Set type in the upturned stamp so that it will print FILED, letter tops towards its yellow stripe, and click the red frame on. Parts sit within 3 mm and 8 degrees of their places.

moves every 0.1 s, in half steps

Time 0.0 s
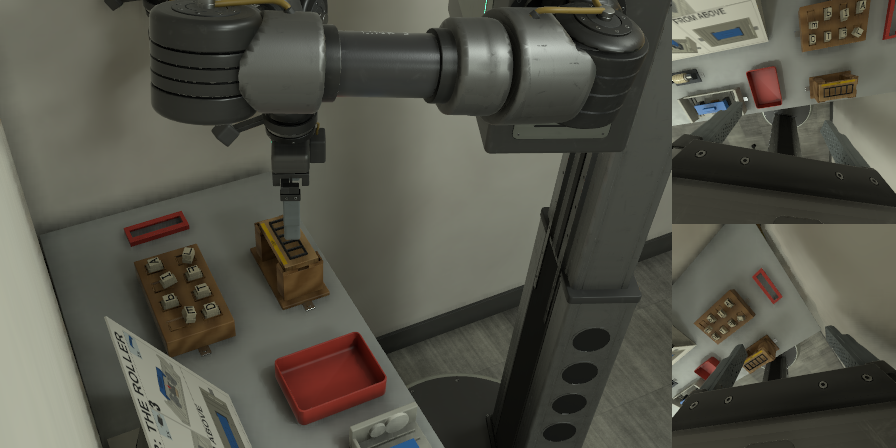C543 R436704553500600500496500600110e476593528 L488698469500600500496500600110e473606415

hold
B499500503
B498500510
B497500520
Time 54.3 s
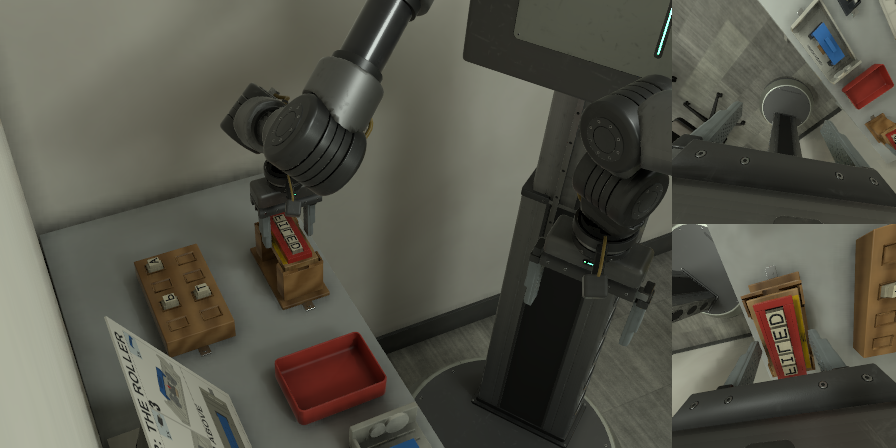C543 R484759515500600500409500459066e497664460 L577698419500600500415500553110e612606376

R500486500
R500470500
R500446500
R500428500
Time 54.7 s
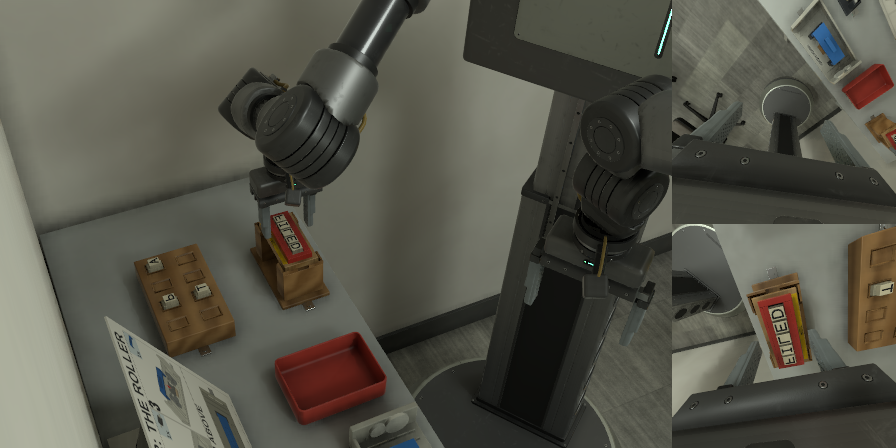C543 R484751515500600500409500459066e494660459 L577698419500600500415500553110e612606376

R500420500
R500426502
R502444502
R502462500
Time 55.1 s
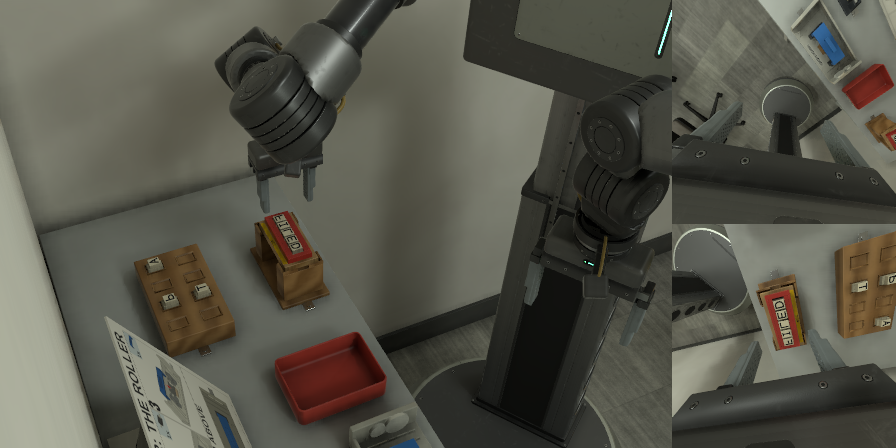C543 R484738516500600500409500459066e487650458 L577698419500600500415500553110e612606376

R500480500
hold
R500500500
hold
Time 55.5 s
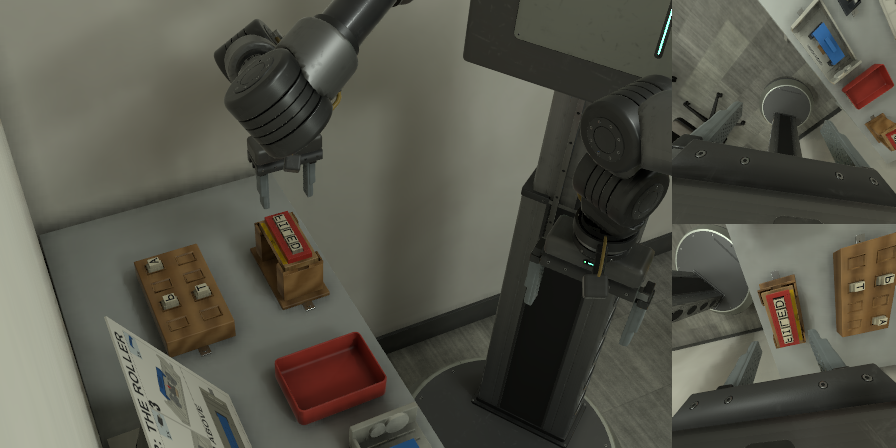C543 R484736515500600500409500459066e486647458 L577698419500600500415500553110e612606376

hold
hold
hold
hold
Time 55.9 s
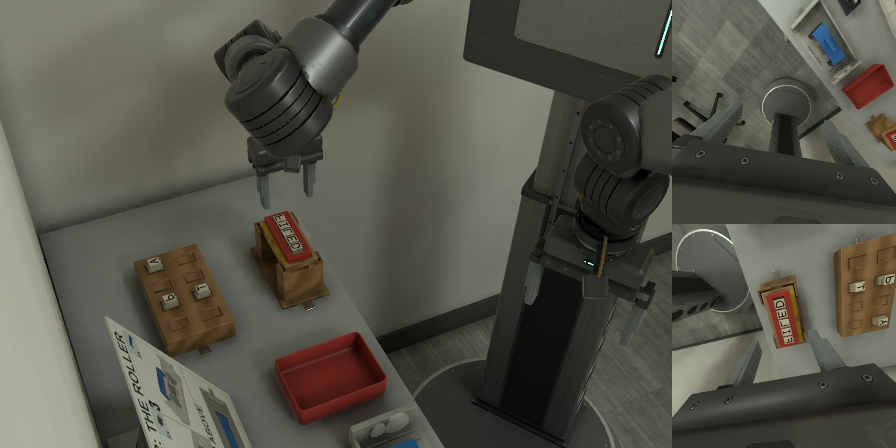C543 R484736515500600500409500459066e486647458 L577698419500600500415500553110e612606376

hold
hold
hold
hold
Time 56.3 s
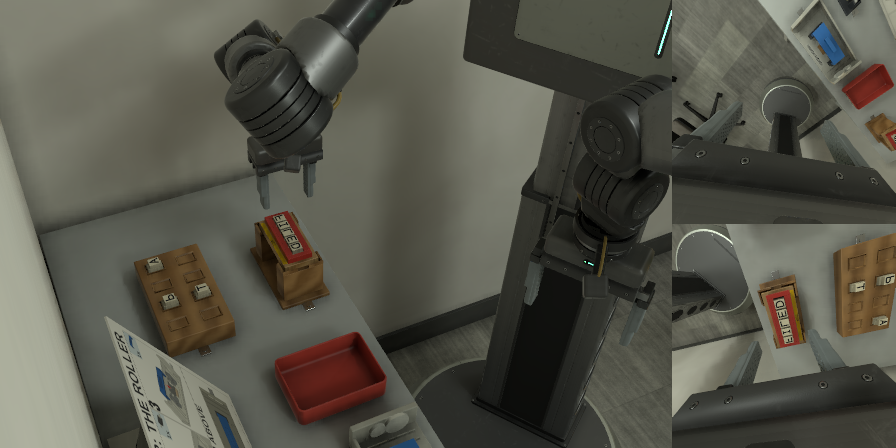C543 R484736515500600500409500459066e486647458 L577698419500600500415500553110e612606376

done
